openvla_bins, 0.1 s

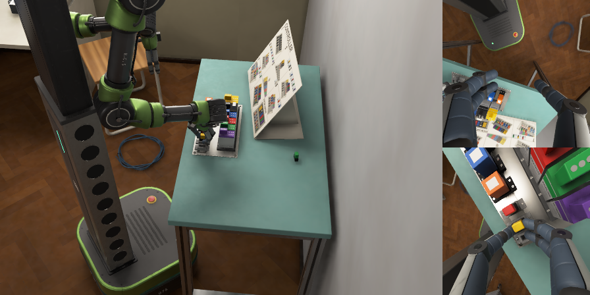R -76 -43 1755, 1 48 88, 86 44 -25, 11, tips 0 -9 146, 12 18 146, -12 21 147. L -258 -318 1809, 5 72 70, -16 -68 71, 61, tips 0 39 146, 12 -39 147, -12 -39 147. Base. Camera 1303, 1 -68 -73

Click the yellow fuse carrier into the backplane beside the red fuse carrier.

128 129 129 128 129 127 0 128 128 128 128 128 128 128 128 128 128 128 128 128 128 128 123 128 128 128 128 128 128 128 128 128 128 128 128
